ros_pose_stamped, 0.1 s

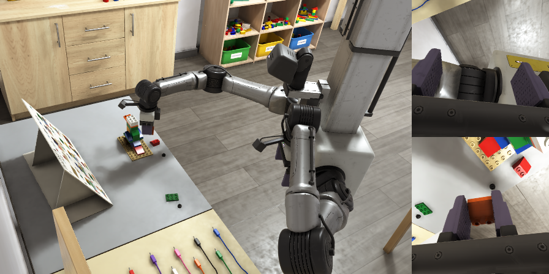R 614 -232 160, 0 1 -100, 0 -100 -1, 30. L 200 222 427, 1 1 -100, 1 -100 -1, 94. Base. Camera 526 1004 1182, -9 -76 -64, -99 2 11
right_pose: {position: {x: 0.6141, y: -0.2322, z: 0.1604}, orientation: {x: -1.000, y: 0.001, z: 0.002, w: 0.003}}
right_gripper: {position: 0.0305}
left_pose: {position: {x: 0.1995, y: 0.2218, z: 0.4272}, orientation: {x: -1.000, y: -0.005, z: -0.003, w: 0.005}}
left_gripper: {position: 0.0940}
base: {forward: 0.0000, left: 0.0000, turn_left: 0.000}

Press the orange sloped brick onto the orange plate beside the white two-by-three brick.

right_pose: {position: {x: 0.6521, y: -0.2839, z: 0.1724}, orientation: {x: -0.979, y: 0.204, z: 0.001, w: 0.003}}
right_gripper: {position: 0.0000}
left_pose: {position: {x: 0.1994, y: 0.2218, z: 0.4272}, orientation: {x: -1.000, y: -0.005, z: -0.003, w: 0.005}}
